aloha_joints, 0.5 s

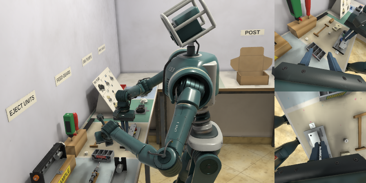R joints 53 25 -71 108 -121 101 -8, 381 -61 83, 1 -1 -100, 99 -12 1, 8. L joints 24 51 -35 114 -100 53 -31, 448 132 135, 31 -71 -63, -91 -41 1, 49. Torso joints 486. Base. Camera 141 1297 780, 11 -94 -32, -99 -10 -6
[0.412, 0.889, -0.616, 1.984, -1.748, 0.933, -0.542, 0.44, 0.933, 0.431, -1.244, 1.890, -2.120, 1.769, -0.142, 0.07, 0.486, 0.000, 0.000, 0.000]

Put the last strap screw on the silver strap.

[0.410, 0.888, -0.616, 1.983, -1.748, 0.932, -0.544, 0.44, 0.935, 0.356, -1.323, 1.901, -2.142, 1.756, -0.106, 0.00, 0.487, 0.000, 0.000, 0.000]
